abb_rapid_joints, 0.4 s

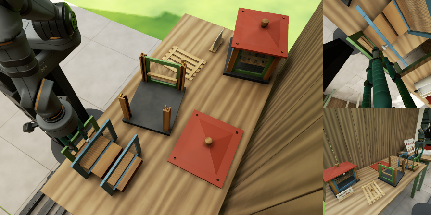R joints -26 80 32 135 -4 16 -148, 357 -149 919, 0 0 -100, 100 1 0, 45. Torso joints 830. Base. Camera 784 -265 1680, -27 43 -86, 86 51 -1
MoveAbsJ [-26.1,80.4,31.5,134.9,-4.4,15.8,-148.2], vmax, fine, tool0;
g_MoveTo 44.6;
Set_torso [829.6];
Set_base [0.0,0.0,0.0];

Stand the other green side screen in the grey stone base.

MoveAbsJ [-26.1,80.5,31.4,135.0,-4.3,15.7,-148.2], vmax, fine, tool0;
g_MoveTo 4.7;
Set_base [0.0,0.1,0.0];
